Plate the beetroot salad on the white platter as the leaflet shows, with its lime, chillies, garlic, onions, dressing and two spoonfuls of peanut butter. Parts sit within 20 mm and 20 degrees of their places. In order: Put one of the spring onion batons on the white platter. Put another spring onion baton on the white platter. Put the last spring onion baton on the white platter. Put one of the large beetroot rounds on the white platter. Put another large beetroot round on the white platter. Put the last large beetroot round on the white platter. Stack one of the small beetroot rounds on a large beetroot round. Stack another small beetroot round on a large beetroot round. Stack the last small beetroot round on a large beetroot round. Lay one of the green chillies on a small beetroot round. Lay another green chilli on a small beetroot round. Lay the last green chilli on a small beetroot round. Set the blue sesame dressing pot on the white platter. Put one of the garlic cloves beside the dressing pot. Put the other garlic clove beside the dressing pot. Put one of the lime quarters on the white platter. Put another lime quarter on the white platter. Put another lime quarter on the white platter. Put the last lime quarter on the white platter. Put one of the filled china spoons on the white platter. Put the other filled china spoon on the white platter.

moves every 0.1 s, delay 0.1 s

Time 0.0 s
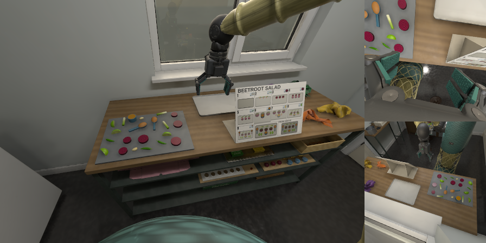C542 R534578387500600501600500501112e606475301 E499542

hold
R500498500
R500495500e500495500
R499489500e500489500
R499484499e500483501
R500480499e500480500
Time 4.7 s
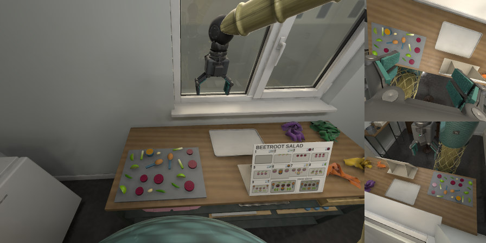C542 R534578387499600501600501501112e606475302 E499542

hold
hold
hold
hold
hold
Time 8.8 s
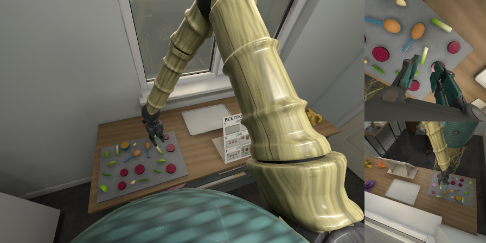C548 R463673369500600500579500562037e523511360 E485548

R498505499
hold
hold
hold
R500506500
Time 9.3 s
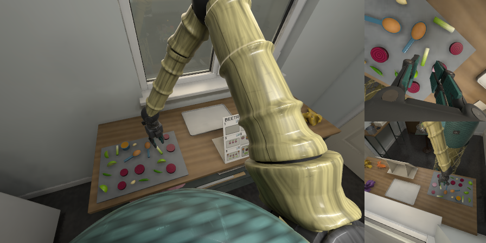C548 R463674368500600500579500562037e521512360 E485548

R499514500
R499524499e484516504
R499531498e479521504
R499532498e480522504
R499528500e482519503
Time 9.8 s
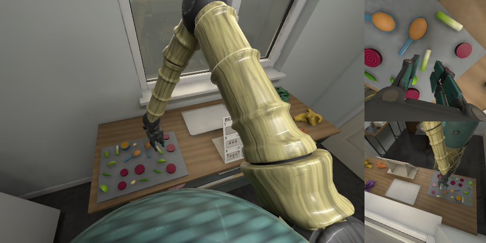C548 R463686368500600499579500562037e516519361 E485548

R500522500e486515502
R500517500501500500500e489512501
R500512500
R500508500
R500505499
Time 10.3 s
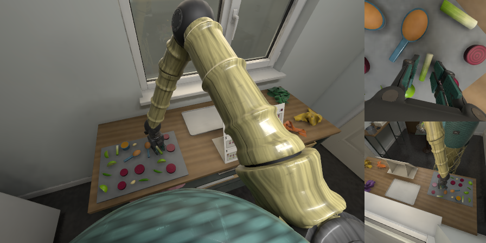C548 R463696368500600500579500562037e509527363 E485548

hold
hold
R500500500500500500475
hold
hold
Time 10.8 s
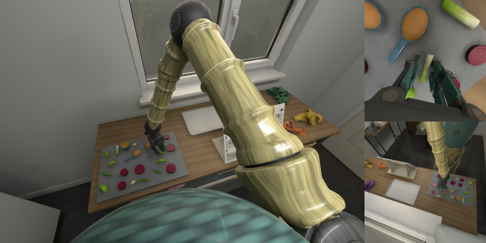C548 R463697368500600500579500562021e508528363 E485548

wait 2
R500499499
R500497499
R500492500
R500487500
R500483500
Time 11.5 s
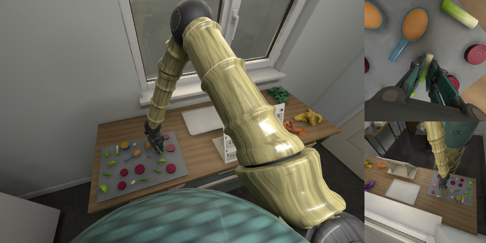C548 R463695368500600500579500562015e508526362 E485548

R500482500
R500486500
R500491500
R499495500
hold
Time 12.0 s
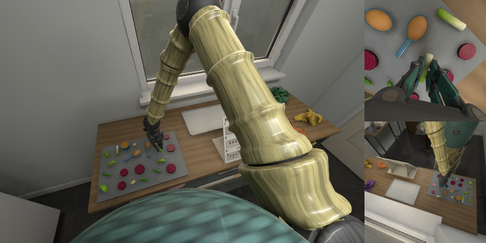C548 R463688368500600500579500562015e512520361 E485548

hold
hold
R502494502500498500500
R505488506500496500500e520495505
R512484515500490500500
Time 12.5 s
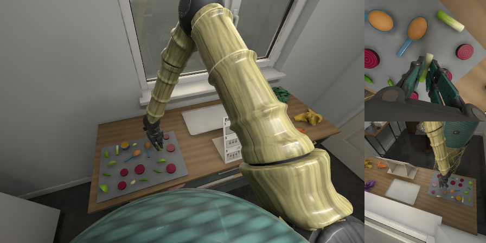C548 R464685369500600500577500564015e517519362 E485548

R519484525499483500500
R524485534499477501500
R529488540500474501500
R530491542500472500500
R531492543500472500500e557518511
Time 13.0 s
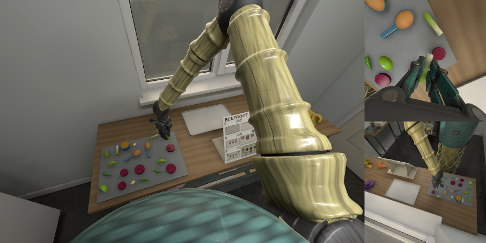C548 R477677388500600500543500590015e546523369 E485548

R531493543500472500500e554519508
R531495542500472500500e547519505
R529494541501472500500e541518503
R527494538501474500500
R523495533500478500500
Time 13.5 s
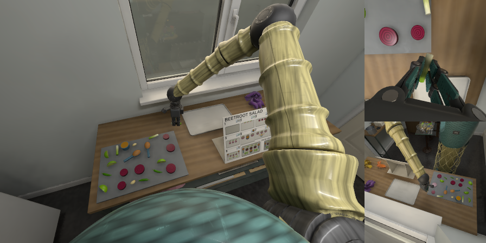C548 R492674409500600500497500600015e568531372 E485548

R518497526500484500500
R513498519501489500500
R510498514501493500500
R507497511500496500500
R505498508500498500500
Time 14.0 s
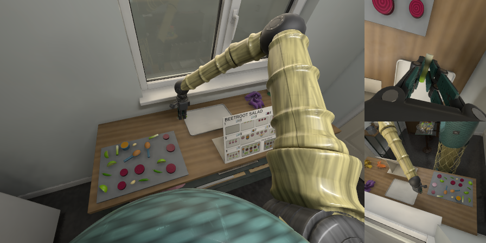C548 R501673421500600500473500596015e578536372 E485548

R503499504
R501500501
hold
hold
hold
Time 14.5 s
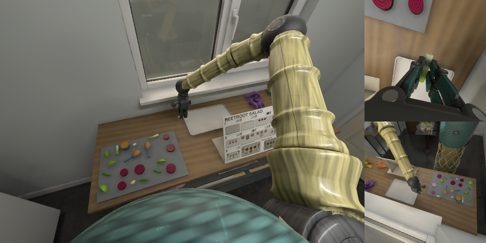C548 R502672423500600500472500596015e579537373 E485548

R504501505
R509502511e507507501
R515504519e510513502
R520506527
R525508534
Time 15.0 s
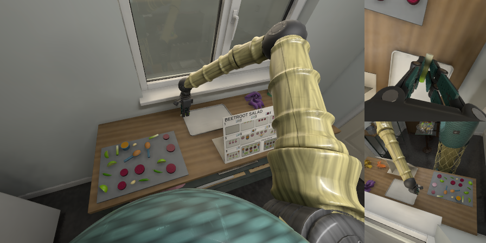C548 R507674429500600499472501596015e582540373 E485548

R529509539
R530512540e509524503
R530514540501499500500e506526504
R527520535e502526504
R521525528e498528505
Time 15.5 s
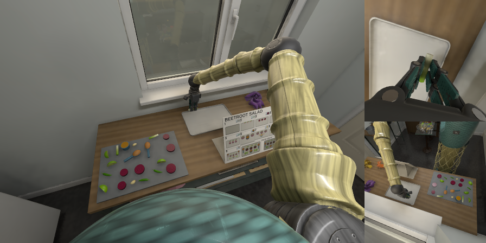C548 R525682452499600499472501596015e586555375 E485548

R511528515e497526504
R503527505e494518503
R499522500e493513503
R498517499e497511501
R499514498
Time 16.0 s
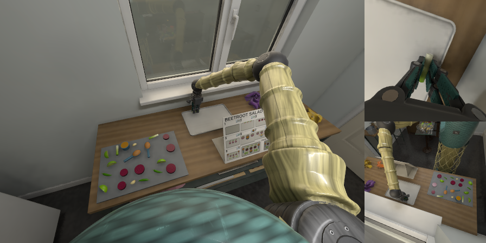C548 R528695456500600500472500596015e584566377 E485548

R500509500
R500506500
R499503499500500500511
hold
R499501499
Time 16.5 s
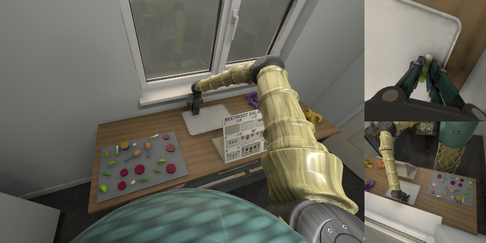C548 R528698456500600500472500596022e583568377 E485548

hold
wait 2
R499496500
R499488500
R500479500
R499473498
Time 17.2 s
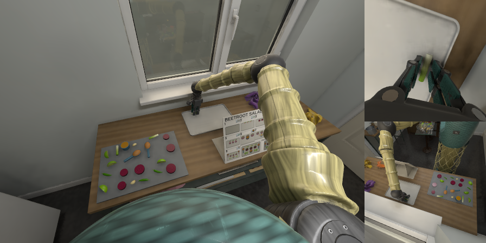C548 R528695456500600500472500596026e584564377 E485548

R489469492500502500500
R478470486500505500500e498475497
R467478479500509499500e490478499
R460488473500513499500
R455494471500514500500
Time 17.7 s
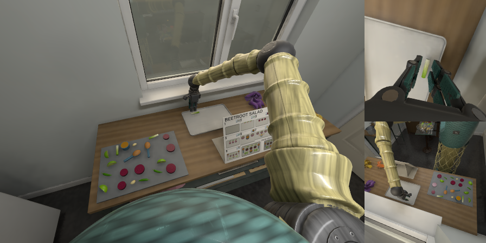C548 R519682450500600500479500598026e583554376 E485548

R456497471499515500500
R456498471499515500500e470487502
R457499471500515500500e472489501
R456499471500515500500
R456499471499516500500
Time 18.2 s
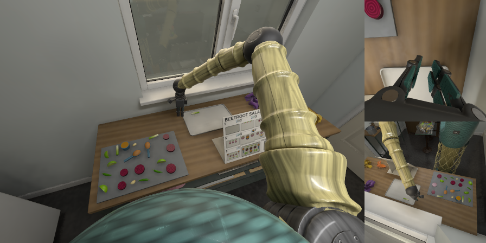C548 R493680433500600501510499599026e563544377 E485548

R456500471499515500500
R456500471500515500500e463491498
R456499471500515500500e463490496
R457499472500515500500e461491495
R457500471500515500500e460493494
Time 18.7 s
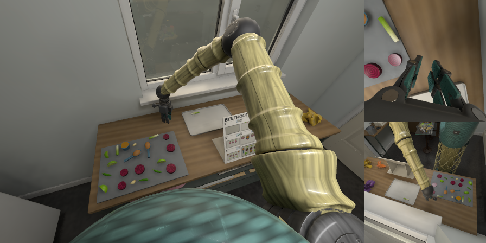C548 R471680419500600500536500593026e546539375 E485548

R456500471500515500500e459493492
R456500471500515500500e458494491
R456499472500515500500e458494489
R456500472500515500500e459496488
R456500471500515500500
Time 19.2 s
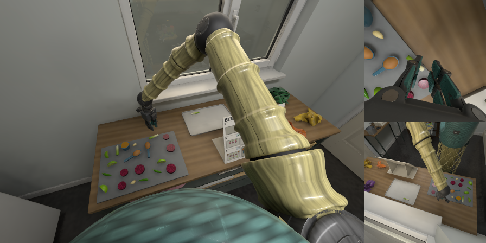C548 R447680403500600500561500579026e523535371 E485548

R457500471500515500500
R457500471500516501500
R457500472500515501500e461500483
R456500472500515500500e462502482
R457501472500515500500e462502480
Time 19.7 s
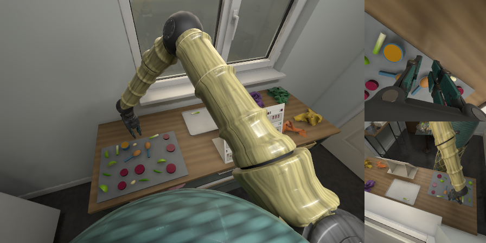C548 R421680385500600500583500556026e496534359 E485548

R457502472501515500500e462504479
R460504474501513500500e468509483
R464507477500511501500e479516492
R472510481500508501500e488520499
R479512486500504500500e493523503
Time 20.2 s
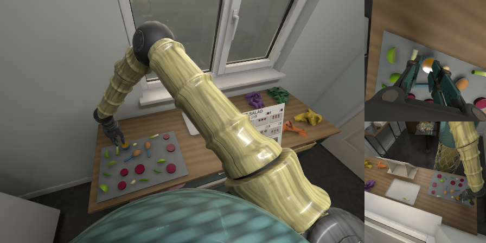C548 R401682373500600500594500535026e483538353 E485548

R487511491e497519504
R494510495500501501500e500513504
R497506498e502507503
hold
hold
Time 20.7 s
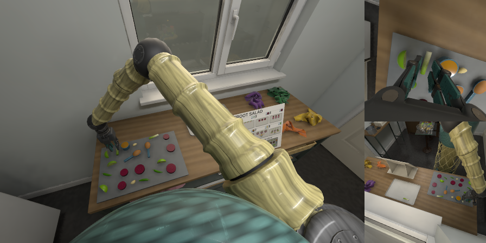C548 R394687368500600500595500531026e480547354 E485548

hold
R500504499e501505502
R500509499e502512505
R500513499e504517507
R500515500e502516505
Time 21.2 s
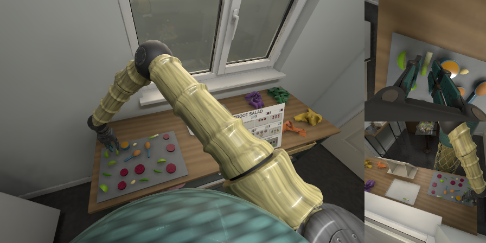C548 R394689368500600500595500530026e481549355 E485548

R499514499e498514502
R499511499e496510500
R500509499e500509502
R500507499e503510504
hold
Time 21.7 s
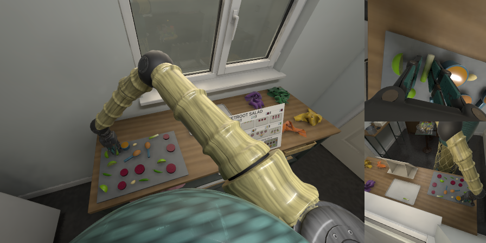C548 R394696368500600500595500530026e481557357 E485548

R500501500
hold
R500501500500500500486
hold
hold
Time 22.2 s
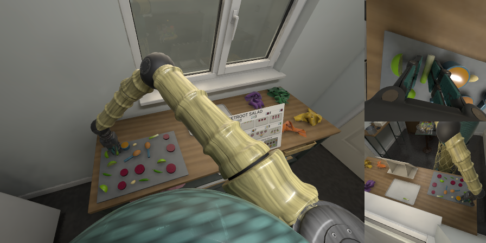C548 R394697368499600500595500530021e482558358 E485548

hold
hold
R500499500
R500495500
R500489500
R500484500
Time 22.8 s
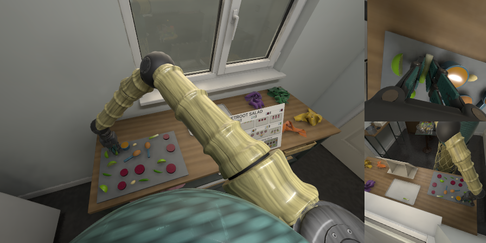C548 R394695367500600500595500531015e482556357 E485548

R500482500
R500484499
R500489500e503494501
R500493500e504498502
hold
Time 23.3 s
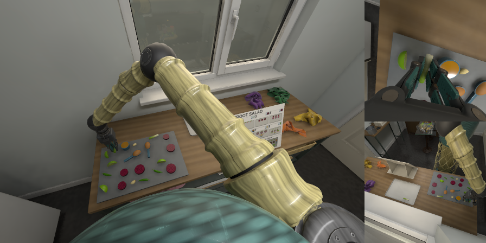C548 R394688367500600500595500531015e484551357 E485548

hold
hold
R503494502
R507488504500499499500
R517486510500497500500
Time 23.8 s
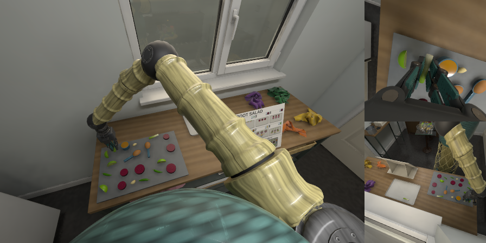C548 R395686368500600500595500531015e485550358 E485548

R527487515500495500500
R536489522500492500500e533489516
R542493525499488500500e540493519
R545496527499487500500e542496519
R545498528500487500500e542497517
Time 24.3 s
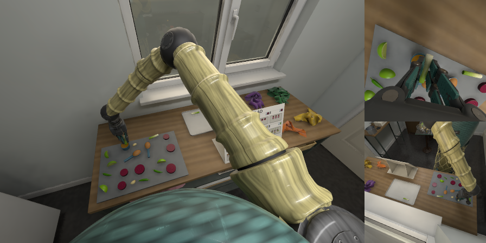C548 R412680379500600500589500545015e499543364 E485548

R545499527500486500500e541498515
R545499526500486499500e541500514
R544500527500486499500
R545500527499486500500
R545500527500487500500e544503510
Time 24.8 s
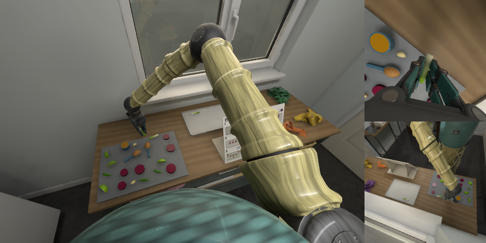C548 R437680394500600500574500567015e522542372 E485548

R545499527500487500500
R544500526500486499500
R545500527500486499500e540504505
R544500527500487500500e542506504
R545500528500487500500e541505502
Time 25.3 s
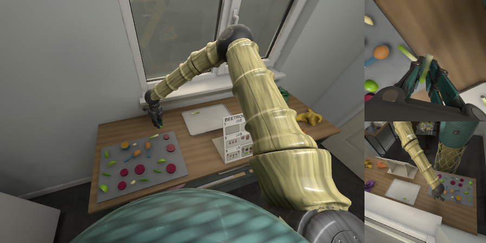C548 R465680411500600500553500585015e550545377 E485548

R545500527500486500500e538506501
R544500526500486500500e538507500
R544499527500487500500e537508499
R544500527500487500500e535508498
R545500527500486499500e534509497
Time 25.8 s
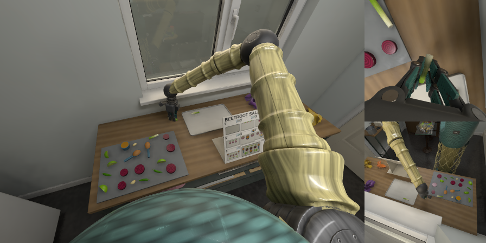C548 R487680424500600500532500595015e567548377 E485548

R544500527500486499500e532509496
R544499527500487500500e530509496
R543499527500487500500e529509495
R544500527501486500500e528511495
R544501527501486500500e525511495
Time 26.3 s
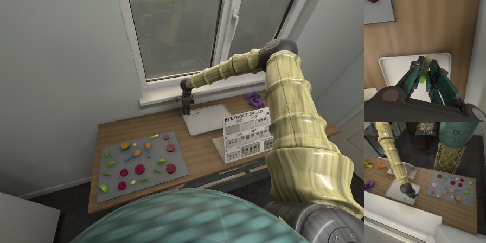C548 R511680439500600499506501600015e585553375 E485548

R545500528500487500500e522510495
R544500527500487500500e521512495
R544503526501487500500e519514496
R543506526501487500500e514516498
R540511525500490500500e510518498
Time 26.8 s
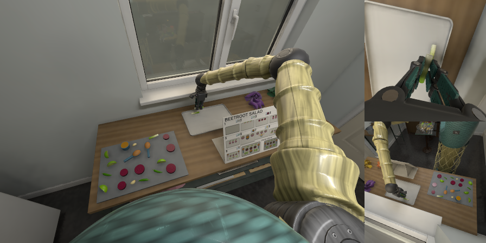C548 R536681454500600500480500598015e597560373 E485548

R533518520500493500500e504521501
R519523512e499519502
R506525504e495517503
R499522500e495514502
R499517499501500499500e497511501
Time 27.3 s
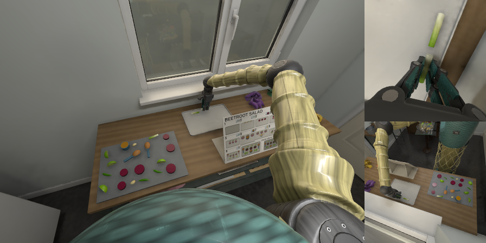C548 R548692462499600499472501596015e598570373 E485548

R499513500e496507501
R499510500
R499506499
R499504499500500500511
hold
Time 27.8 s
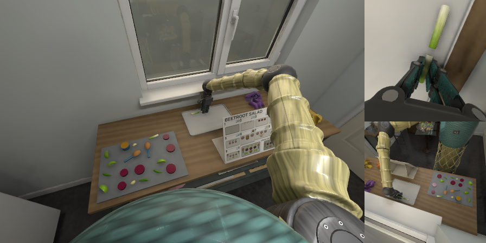C548 R548698462500600500472500596015e596575374 E485548

hold
hold
hold
hold
R500495499
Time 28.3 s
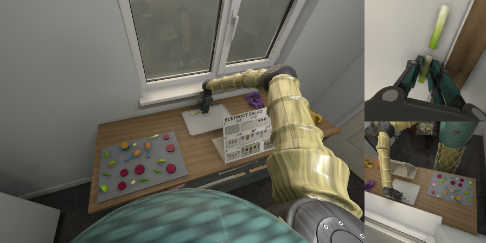C548 R548698462500600500472500596025e596575374 E485548

R500488499
R499480500
R497474498500500500503
R490469493e508481496
R480470486500499500504
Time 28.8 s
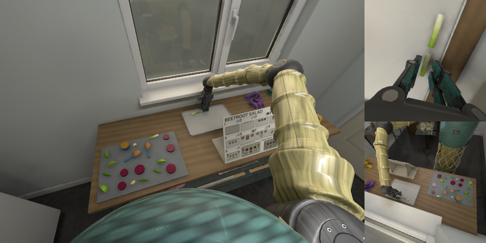C548 R547689461500600500472500596029e598569373 E485548

R469478479500498500500
R461487474500498500503
R457493471499498500500e489486502
R457496470499497500500e488491503
R457498470500497500500e484493505
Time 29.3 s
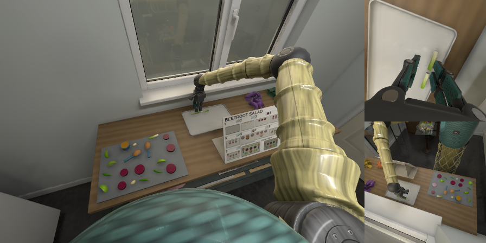C548 R528680448500600500468500595035e597559372 E485548

R457500470500497500500e481492505
R457500470499497500500e479492505
R457499471499498500503e478493505
R456499471500498500500e477494505
R457500471500497500500e476495505
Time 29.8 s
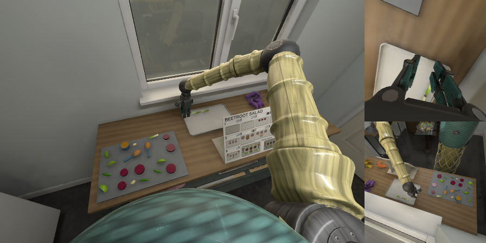C548 R502680431500600501463500593038e584553375 E485548

R458500470499497500500e474496505
R457500470499497500500e472494504
R457500471e471496504
R458499471500498500500e472496503
R458500471500497500500e469498503
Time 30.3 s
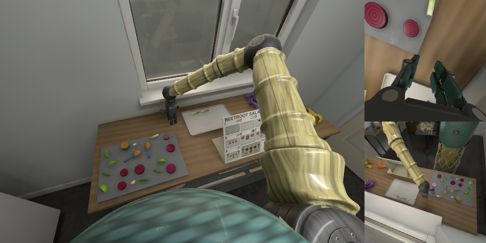C548 R481680416500600500459500591038e571551377 E485548

R458501471500497501500e469498502
R458503472500498501500e467501502
R458505471500498500500e465502501
R462509473500497500500e465505501
R469512478e471509501
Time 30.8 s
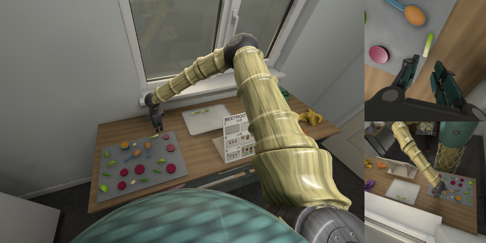C548 R458682400500600500455500589038e553550378 E485548

R479517486
R489521493
R496518497
R499512499
R500506499
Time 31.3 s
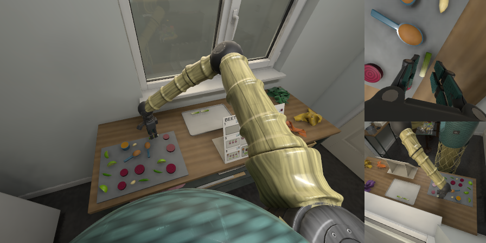C548 R450691395500600500454500589038e542557379 E485548

hold
R500500500
hold
R500501500
R501503500
R501506500
R501508501
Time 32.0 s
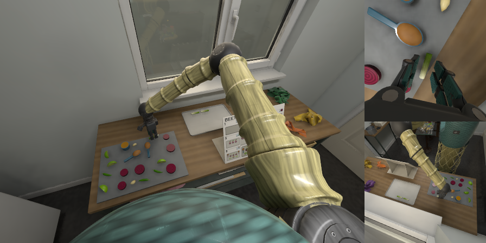C548 R450693395500600500454500589038e541558379 E485548

R500509501
R500507500e500508501
R500505500
R500503500
hold
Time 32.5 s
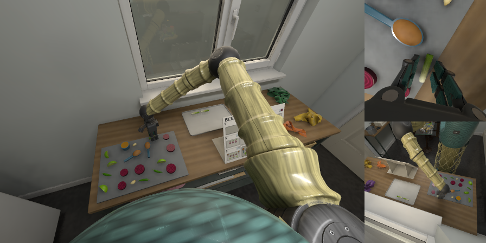C548 R451697395500600500454500589038e541561379 E485548

R500501499500500500490
R500501499500500500474
hold
hold
R500500500
